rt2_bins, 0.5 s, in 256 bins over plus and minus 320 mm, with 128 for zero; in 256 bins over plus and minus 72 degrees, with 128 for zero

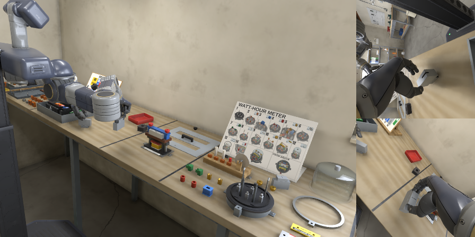R 378 -228 162, -1 -1 -100, 94 34 -1, 39, tips 15 17 124, 23 71 126, 7 70 125, -11 43 56, -22 42 51. L 390 111 71, 35 -45 -82, 79 61 0, 42, tips 15 -18 125, 24 -75 126, 7 -75 125, -10 -40 66, -21 -39 60. Base. Camera -463 -1237 658, 75 56 -34, 62 -78 9

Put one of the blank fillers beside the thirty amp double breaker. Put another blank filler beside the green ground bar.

0 128 128 128 128 128 128 191 128 128 128 128 128 128 128 128 128 128 128 128 128 128 128 128 128 117 128 128 128 143 128 128 128 128 128 128 128 128 128 128 128 128 128 128 128 128 128 128
